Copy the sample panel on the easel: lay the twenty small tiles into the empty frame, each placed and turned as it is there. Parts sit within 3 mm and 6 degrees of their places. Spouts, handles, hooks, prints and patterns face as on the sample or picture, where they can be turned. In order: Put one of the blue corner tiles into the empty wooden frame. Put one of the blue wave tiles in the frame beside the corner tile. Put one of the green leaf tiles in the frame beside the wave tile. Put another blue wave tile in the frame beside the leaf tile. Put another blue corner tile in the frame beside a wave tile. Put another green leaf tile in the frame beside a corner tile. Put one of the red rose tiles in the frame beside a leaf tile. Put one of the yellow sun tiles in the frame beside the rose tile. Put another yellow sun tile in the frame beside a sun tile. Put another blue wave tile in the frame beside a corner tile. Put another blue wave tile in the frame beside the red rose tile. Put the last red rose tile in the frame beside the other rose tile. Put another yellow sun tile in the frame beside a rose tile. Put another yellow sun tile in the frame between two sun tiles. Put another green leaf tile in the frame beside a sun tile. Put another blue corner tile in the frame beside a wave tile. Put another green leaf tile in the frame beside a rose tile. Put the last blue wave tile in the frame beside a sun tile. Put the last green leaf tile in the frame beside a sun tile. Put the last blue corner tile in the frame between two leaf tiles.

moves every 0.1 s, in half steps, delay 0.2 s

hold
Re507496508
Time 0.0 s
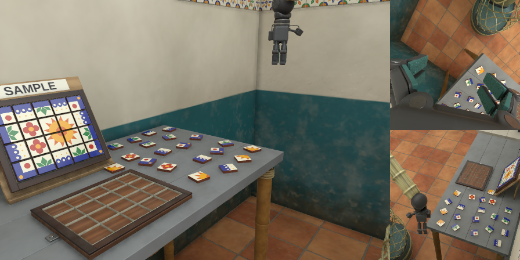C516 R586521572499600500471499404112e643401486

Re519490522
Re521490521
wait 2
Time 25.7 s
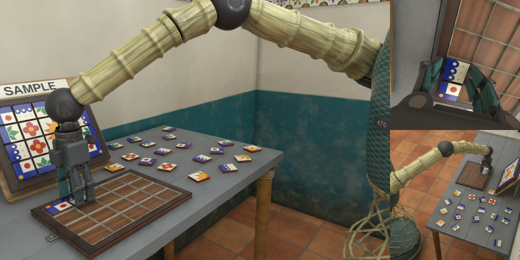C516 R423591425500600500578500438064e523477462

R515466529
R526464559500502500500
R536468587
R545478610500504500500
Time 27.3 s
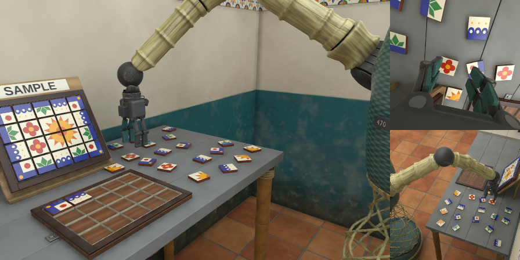C516 R445581514500600500572500431064e539448522

R516524606
R512526571502502499500
R507524540
R503518516
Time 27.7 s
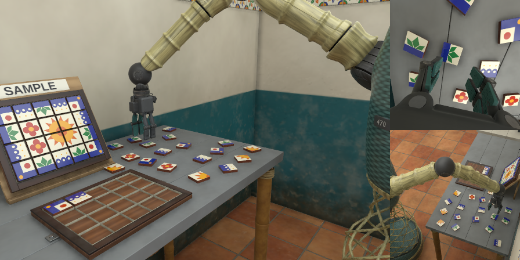C516 R448585539500600499571499429064e541452535

R501508504
R502502499
hold
hold
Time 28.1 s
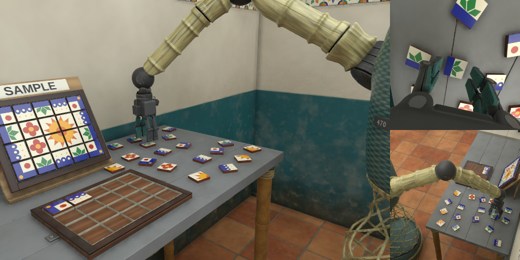C516 R449589543500600500570500429064e541454536

R499498498
hold
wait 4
R501498498
hold
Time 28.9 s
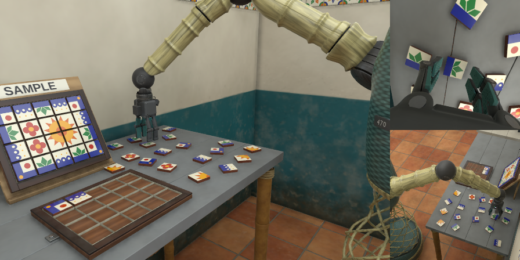C516 R449589543500600500570500429064e541454536

hold
R499500498
hold
R499504498
R502510499
R502518499
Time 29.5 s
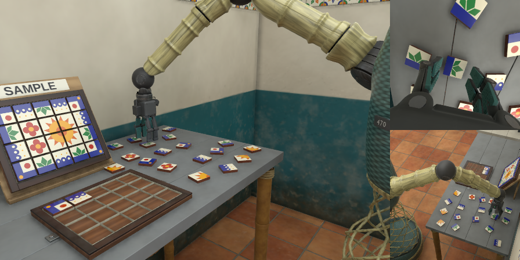C516 R449589542500600500570500429064e540454536

R500522500
R500518500
R500512500
R502506499
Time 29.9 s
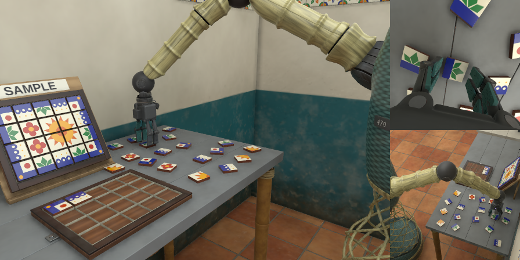C516 R449594543500600500570500429064e539456536

R501502498
hold
R499500498500498500479
hold
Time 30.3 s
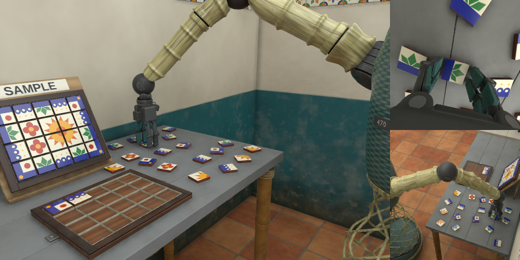C516 R449595543500600500570500429064e539457536

R502500499
hold
hold
R500500500500500500492
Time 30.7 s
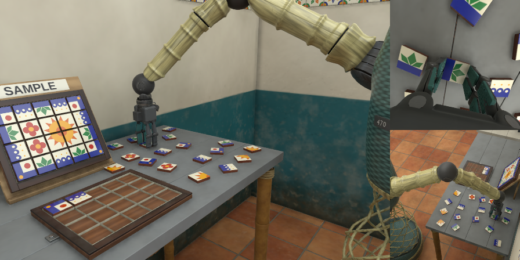C516 R449595543500600500571500430050e539457536

hold
hold
R502488499
R501476496
R497462484
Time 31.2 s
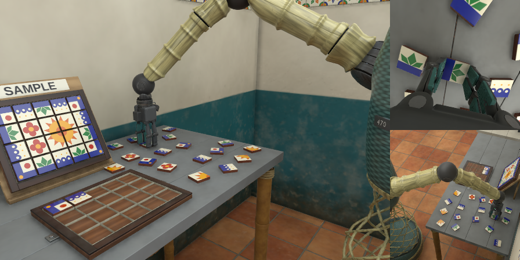C516 R449595543500600500571500430049e539457537

R496452466
R493452433
R489458403502496499500
R488472379
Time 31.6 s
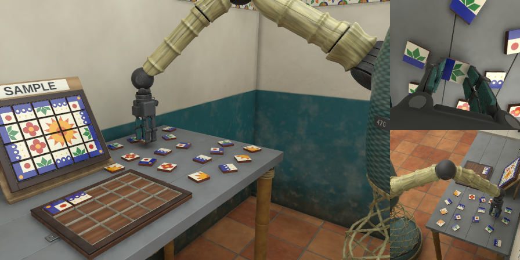C516 R448586538500600500571500429049e541451532

R489486362500496500500
R490496359498496501500
R490498359498496501500
R488498360500496500500
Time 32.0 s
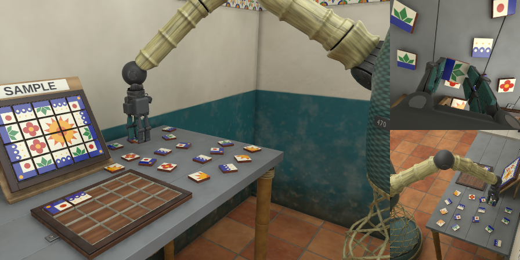C516 R446581511500600501573500432049e538447514

R486498358500494500500
R481498358
R480500360498496501500
R474500362498496501500
